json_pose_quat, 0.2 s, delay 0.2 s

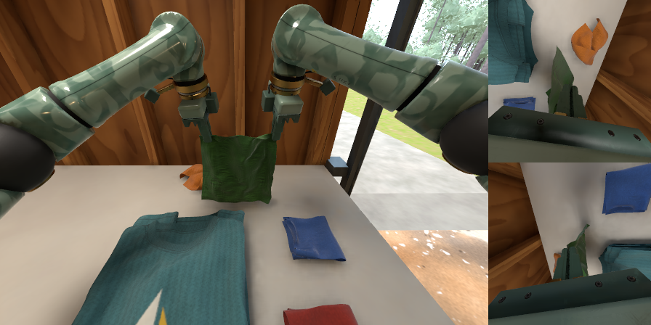R 674 -84 1073, 33 3 -94, -94 -12 -33, 3. L 677 97 1066, 34 -8 -94, 94 -2 34, 3. Base. Head 0 29. Camera 239 0 1226, 88 0 -48, 0 -100 0
{"right": {"position": [0.674, -0.084, 1.073], "rotation": [0.122, -0.739, 0.652, -0.118], "gripper": 0.003}, "left": {"position": [0.677, 0.097, 1.066], "rotation": [0.150, 0.709, 0.682, 0.097], "gripper": 0.003}, "base": [0.000, 0.000, 0.000], "head": [-0.001, 0.500]}

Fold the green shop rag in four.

{"right": {"position": [0.672, -0.088, 1.124], "rotation": [0.161, -0.690, 0.689, -0.149], "gripper": 0.000}, "left": {"position": [0.672, 0.101, 1.118], "rotation": [0.156, 0.689, 0.690, 0.154], "gripper": 0.006}}
